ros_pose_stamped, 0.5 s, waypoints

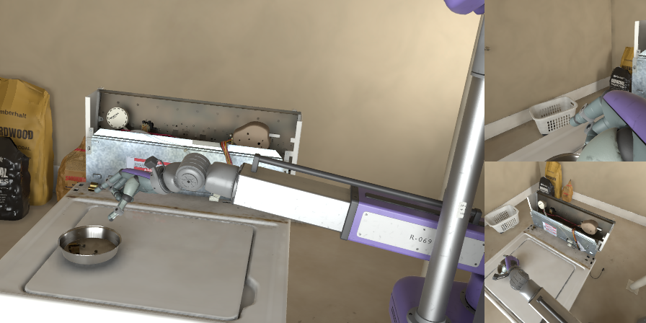R 109 902 1071, -35 66 -67, 80 59 16, 64, tips 15 -9 122, 15 103 119, 6 36 87, -9 32 78, -18 32 70. Camera -1043 518 1636, 94 6 -35, 10 -99 9
pose: {position: {x: 0.1093, y: 0.9022, z: 1.0707}, orientation: {x: -0.384, y: -0.829, z: -0.245, w: 0.325}}
gripper: {position: 0.0641}
thumb: {thumb_x: 0.0151, thumb_y: -0.0094, thumb_z: 0.1218}
index: {index_x: 0.0153, index_y: 0.1030, index_z: 0.1187}
middle: {middle_x: 0.0062, middle_y: 0.0363, middle_z: 0.0867}
ring: {ring_x: -0.0091, ring_y: 0.0318, ring_z: 0.0784}
little: {little_x: -0.0182, little_y: 0.0324, little_z: 0.0698}

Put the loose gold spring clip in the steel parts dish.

pose: {position: {x: 0.1083, y: 0.8961, z: 1.0767}, orientation: {x: -0.384, y: -0.827, z: -0.250, w: 0.327}}
gripper: {position: 0.0643}
thumb: {thumb_x: 0.0152, thumb_y: -0.0098, thumb_z: 0.1217}
index: {index_x: 0.0154, index_y: 0.1033, index_z: 0.1190}
middle: {middle_x: 0.0060, middle_y: 0.0365, middle_z: 0.0860}
ring: {ring_x: -0.0091, ring_y: 0.0316, ring_z: 0.0778}
little: {little_x: -0.0181, little_y: 0.0327, little_z: 0.0706}
